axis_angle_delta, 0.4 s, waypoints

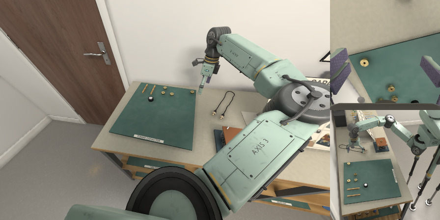R 776 -124 119, -1 0 -100, -94 33 2, 116. Base. Camera 235 12 495, 67 10 -74, 15 -99 0

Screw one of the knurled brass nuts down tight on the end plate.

position: 7.3 3.7 -1.7; rotation: -0.06 -0.16 -0.99 4.8
base: 0.0 0.0 0.0
